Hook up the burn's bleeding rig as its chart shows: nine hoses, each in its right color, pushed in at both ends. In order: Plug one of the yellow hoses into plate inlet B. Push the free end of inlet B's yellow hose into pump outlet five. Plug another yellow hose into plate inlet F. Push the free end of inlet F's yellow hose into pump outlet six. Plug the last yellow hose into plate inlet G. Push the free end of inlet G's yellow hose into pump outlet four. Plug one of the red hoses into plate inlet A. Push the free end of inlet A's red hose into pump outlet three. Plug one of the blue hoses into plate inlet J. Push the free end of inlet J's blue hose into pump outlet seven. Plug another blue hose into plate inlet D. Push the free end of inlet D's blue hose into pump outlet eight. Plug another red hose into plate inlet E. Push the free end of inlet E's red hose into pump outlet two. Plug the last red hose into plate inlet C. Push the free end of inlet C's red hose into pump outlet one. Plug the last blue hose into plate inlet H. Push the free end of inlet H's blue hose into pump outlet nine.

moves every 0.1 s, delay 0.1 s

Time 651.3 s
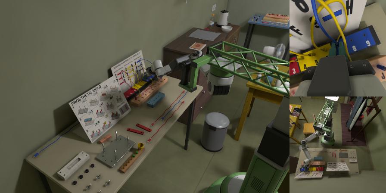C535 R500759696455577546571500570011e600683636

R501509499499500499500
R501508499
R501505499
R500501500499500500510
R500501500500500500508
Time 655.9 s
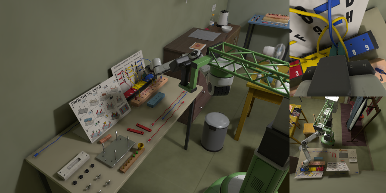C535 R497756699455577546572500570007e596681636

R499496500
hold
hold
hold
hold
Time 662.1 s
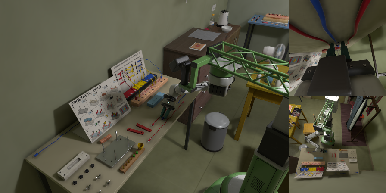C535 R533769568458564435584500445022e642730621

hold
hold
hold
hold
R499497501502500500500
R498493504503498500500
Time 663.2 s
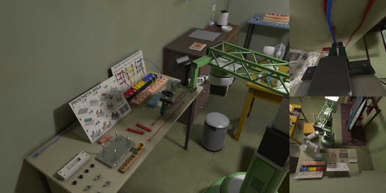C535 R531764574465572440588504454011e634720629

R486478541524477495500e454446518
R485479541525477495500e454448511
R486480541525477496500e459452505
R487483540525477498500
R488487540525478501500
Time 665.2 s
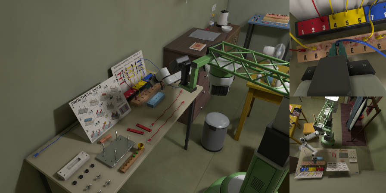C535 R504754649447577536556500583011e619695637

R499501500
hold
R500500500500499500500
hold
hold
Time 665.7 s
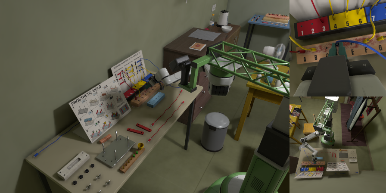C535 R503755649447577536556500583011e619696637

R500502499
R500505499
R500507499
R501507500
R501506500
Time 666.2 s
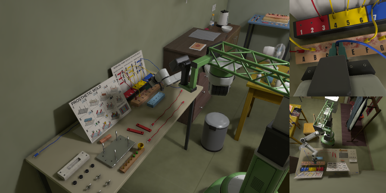C535 R503757649446577535555500584010e618697637

R500505500
hold
hold
R501508499499500499500e498500500
R502513499498501498500e498502500
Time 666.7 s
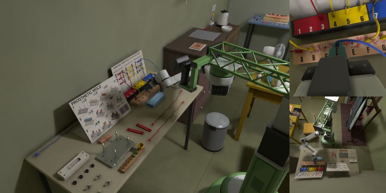C535 R503759649446576536555500584010e619699636

R503517499497501497500e496503500
R503520498497500496500
R503522498497500495500
R502522499
R503521499
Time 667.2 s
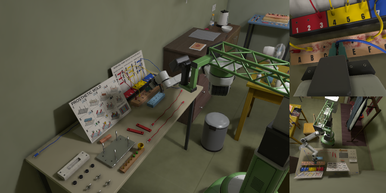C535 R503761649446577535555500583010e618700636

R503520498
R502514499497501497500
R501508499498500498500
R501502499499500498500
R500497500500500499500
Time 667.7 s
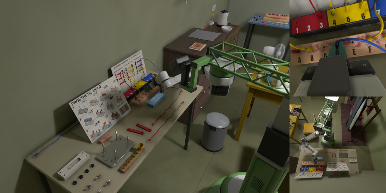C535 R503762649446576535555501583011e619701636

R500496500
hold
hold
R500497500501500501515
R500497499
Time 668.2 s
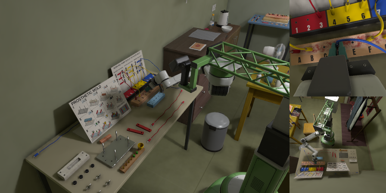C535 R503762649447577535555500583011e618700636

R503495498
R507492496e507492501
R515489493500499499500e512486501
R521489494499498497500
R529484496497496493500
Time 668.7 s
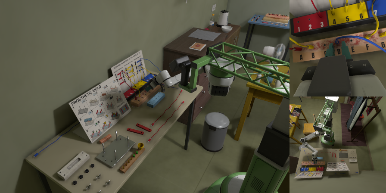C535 R506759647447577535555500584026e621697637

R538481500495493489500
R547479505494490484500
R553480510492488480500
R555481515491486477500e513446488
R555483519491485475500e506464490
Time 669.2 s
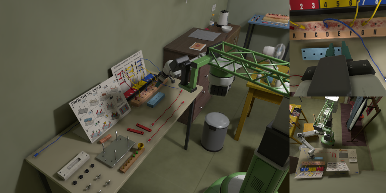C535 R528749649462590521542496591026e633670634

R555489518491486473500e495474494
R553493518491487472500e488486499
R550499517493489470500e483501504
R548505517495490469500e476502505
R546511516496491468500
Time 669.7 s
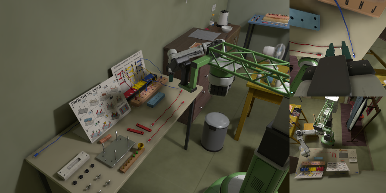C535 R554744658501600503518497598026e631660632

R544513516498492468500
R541515516499492469500
R538514515499492471500
R532513512499494475500e473516505
R525510510499495479500e478514503
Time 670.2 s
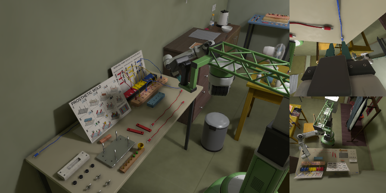C535 R580751667558581503498498600026e616664635

R518507507499496485500e484511502
R512505504500497491500
R506502502501499495500
R501501501500500498500
hold
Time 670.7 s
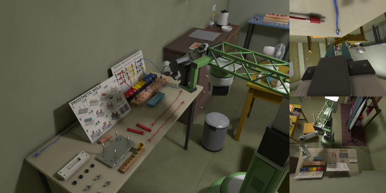C535 R589754670576565506492500600026e609669636

hold
R504503500500500500496
R510508500
R517514501500502500500
R522518502
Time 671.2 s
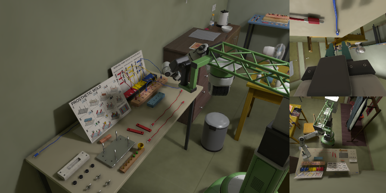C535 R590755671576564506492500600026e610670636

R524520503500502500500
R522520502500502500500
R516519502e507509501
R511516501501501500500
R505511500
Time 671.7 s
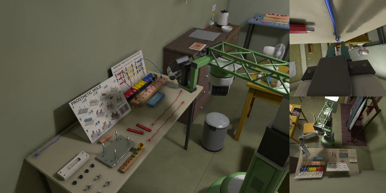C535 R602766672577564503496500600022e617676637

R503507500
R501503500
hold
hold
R500500500500500500478
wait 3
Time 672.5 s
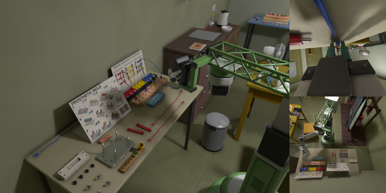C535 R603770672577564503497500600022e617678637

hold
R500500500
hold
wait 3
R500496500500500501500
R500492500500500503500
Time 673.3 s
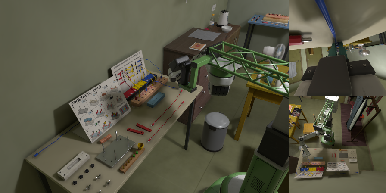C535 R603770672577564503497500600011e617678637

R499487500500501507500
R499483501500501512500
R498479501500502518500
R498477501501502523500e543471487
R499478501501503528500e552474482
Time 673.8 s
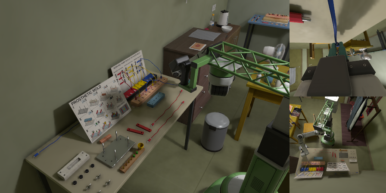C535 R603763672564577502498499600011e627670635

R499479501501503532500e560482477
R499479501501503534500e563489472
R499479501501503534500
R499480502501503534500
R498482502501504534500
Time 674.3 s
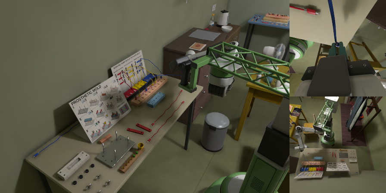C535 R602751673512599502505497600011e658661622

R493483502502505532500
R485484504503506529500e532523478
R473486506503508525500
R462487507503510522500
R451490509503512517500
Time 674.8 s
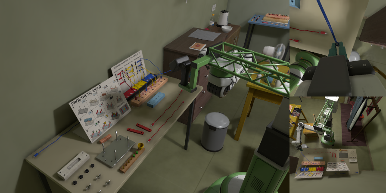C535 R595742675458590509517498599011e679672609

R443492510503513513500e483506517
R438496510503513510500
R437497511503513507500
R436501512502513504500
R437504514501512502500
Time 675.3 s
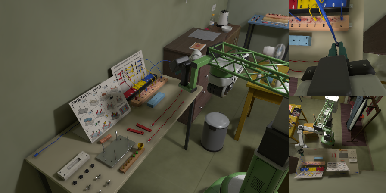C535 R564738680442578525540500592011e669678618

R440507517501510501500e449517529
R443509520501508500500e447516526
R447512523500505500500e446514522
R452514526500503500500e446512517
R457516527e449513512
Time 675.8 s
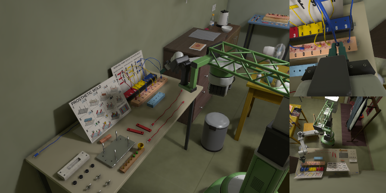C535 R533742690445576534554501584011e642686633

R460515526e451512508
R465517523e454512505
R470516520e459511502
R478514516e466510501
R485513511e475509500
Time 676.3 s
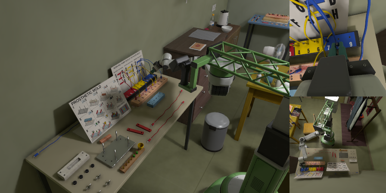C535 R513750702445576535555501584011e616692637

R491509508
R494506504
R497503502
hold
hold
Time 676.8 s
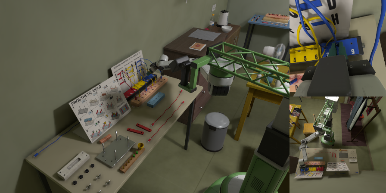C535 R506755706446576535555500584011e608695637

hold
hold
hold
R501502500
R500505500
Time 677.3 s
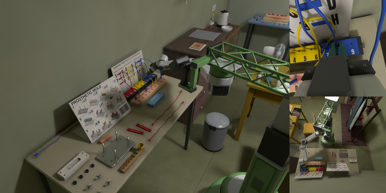C535 R506755706446576535555500584011e608695637

R500507500
R500507500
R500507501
R500505500
hold
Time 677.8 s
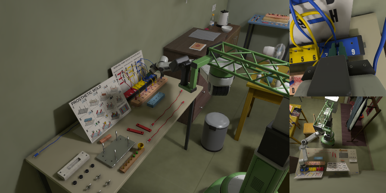C535 R506758707446576535555500584012e607697637

R500504499
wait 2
R500501500
R500498500
R499498500
R499500500
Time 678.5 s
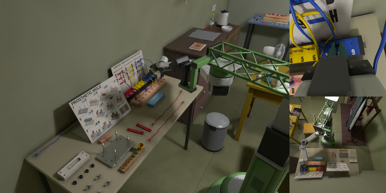C535 R506758707446576535555500584011e607698637

R499503500
R500504500
hold
hold
R501508499499500498500
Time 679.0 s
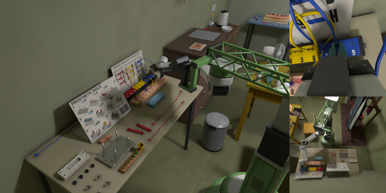C535 R506759707446576536555500584011e607698637

R502515498
R503519497498501497500e495504499
R503522497496501496500e490504499
R503525497e492506497
R503526497
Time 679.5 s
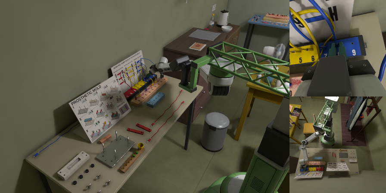C535 R506760707446576536555500583012e606699636

R502523497
R502522497
R502516498498500496500
R501510498499500497500
R501503499499500498500
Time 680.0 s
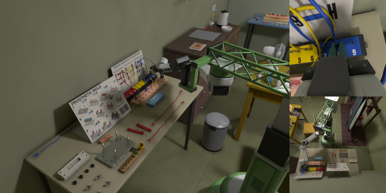C535 R506762707446576536555500583012e606699636

R500497500500500499500
R500496501500500500500
hold
hold
R500497500501500500515
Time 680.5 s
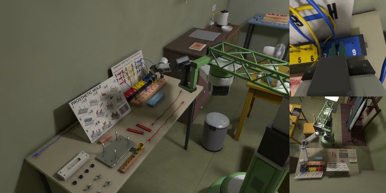C535 R506762707446577535555500584012e606699636

hold
R504495498
R508491495
R515488491e521489503
R520480487
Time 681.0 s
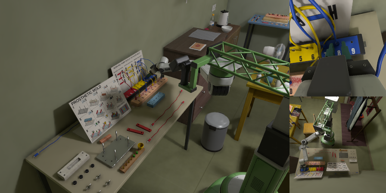C535 R508759706446576536555499583027e609698637

R527471482
R532464478
R537461476e549473495
R539462474e549472491
R540468472499498499500e545474488
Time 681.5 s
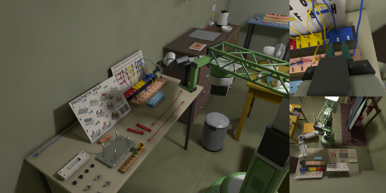C535 R521745697446576536555499583027e631687636

R541476472499496498500e543476485
R539489473499492495500e535478485
R535497475499487491500
R530507477498482488500
R525512480498478485500
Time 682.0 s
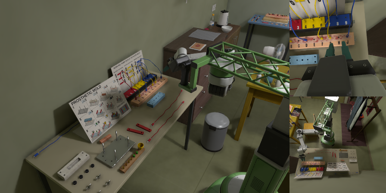C535 R544733682448580530545496589027e652674628

R520514482498474482500
R517514484499472481500
R516514485499472481500
R515514485499472481500e480490506
R514514485500473480500
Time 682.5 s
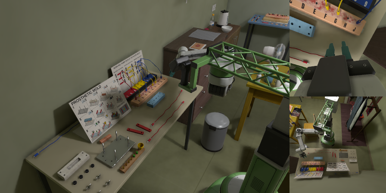C535 R555740672467594508497491600027e649668628

R514514484503474480500
R514514484507476480500
R514514484510478479500
R513514484514480479500e479482501
R513514483518481480500e481494503
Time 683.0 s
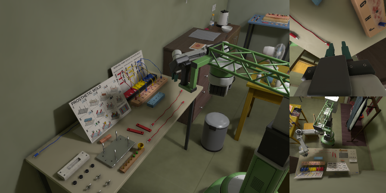C535 R563748664502600508449494586027e639662631

R513514482520481480500e484505505
R512514482520482481500e481510507
R511514482519482481500e480519509
R511514482519483482500e477521509
R509512485516486485500
